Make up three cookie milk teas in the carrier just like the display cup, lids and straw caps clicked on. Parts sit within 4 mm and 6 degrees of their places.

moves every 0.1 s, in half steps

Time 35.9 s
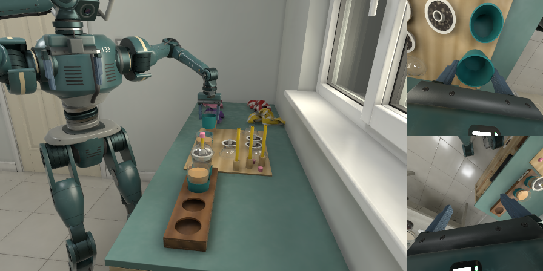C520 R415531440500600500576500565110e347490409 L510596576500600500401500514073e458517626

L491440415
L491454403
L490460398e570522469
L490462398
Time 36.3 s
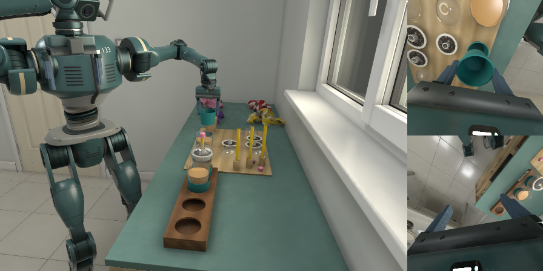C520 R415531439500600500576500564110e347490409 L507585555500600500401500514073e469519622

L491462396
L491462396
L491462396
L489464397
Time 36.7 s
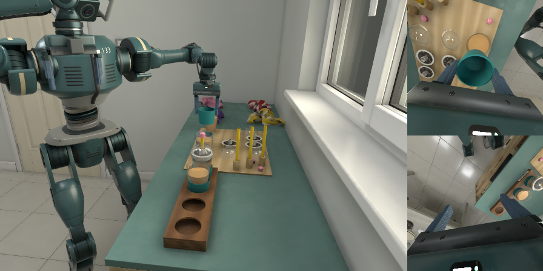C520 R415531439500600500576500565110e347490410 L505577532500600500401500514073e488523608

L489464397
L492464397
L492464397
L490464398
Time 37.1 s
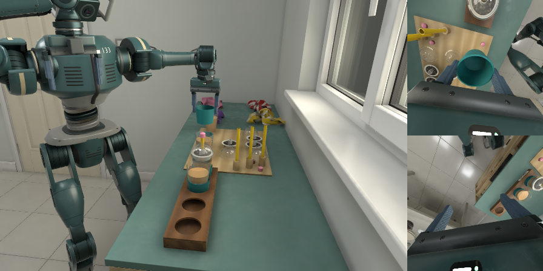C520 R415531439500600500576500565110e347490410 L503569509500600500401500514073e504525587

L489464397499500498500
L491468396
L490478394e522490389
Re500498500 L489490392e511488391
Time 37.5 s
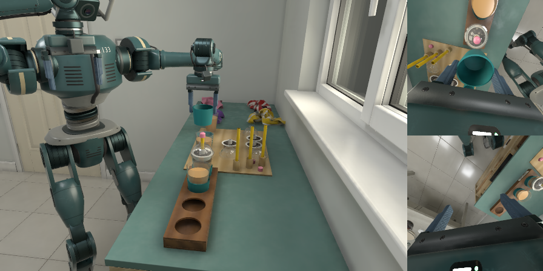C520 R415531439500600500576500565110e347490410 L500563486500600500401500513073e511525561

L491496391
L491500391
L491510391
L490522394
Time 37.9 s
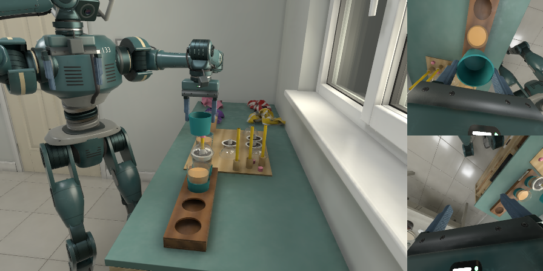C520 R415531439500600500576500565110e347490410 L498564462500600500401500513073e510524537

L490536398
L492546402
L494550408
L494550413
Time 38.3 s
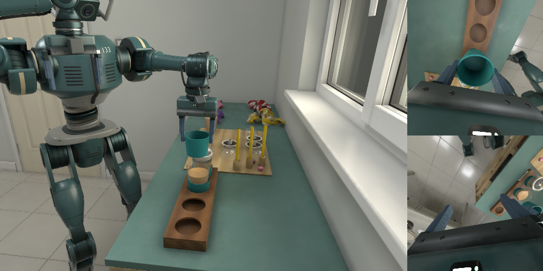C520 R415531439500600500576500565110e347490410 L496573440500600501401500513073e503527517

L495544426
L497534441
L499524459
L500516477
